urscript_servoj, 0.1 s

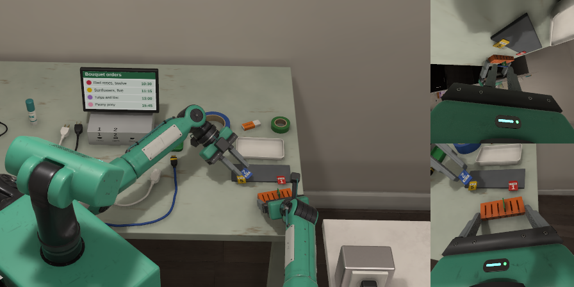R joints 54 11 -64 53 -101 34 -35, 794 34 20, 45 66 -61, 83 -56 0, 99. L joints 46 12 -11 50 69 -81 79, 783 168 67, 20 -78 -59, 94 0 33, 23. Torso joints 678. Camera -359 -728 1604, 53 47 -70, 67 -74 2
servoj([0.9414, 0.1925, -1.1110, 0.9321, -1.7576, 0.5922, -0.6185]) # right
rq_move(26) # right
servoj([0.8055, 0.2090, -0.1947, 0.8724, 1.1982, -1.4072, 1.3729]) # left
rq_move(202) # left
set_torso([0.678])

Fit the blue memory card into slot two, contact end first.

servoj([0.9416, 0.1916, -1.1108, 0.9299, -1.7565, 0.5931, -0.6199]) # right
rq_move(48) # right
servoj([0.8297, 0.2096, -0.2360, 0.8752, 1.1809, -1.4258, 1.2533]) # left
rq_move(255) # left
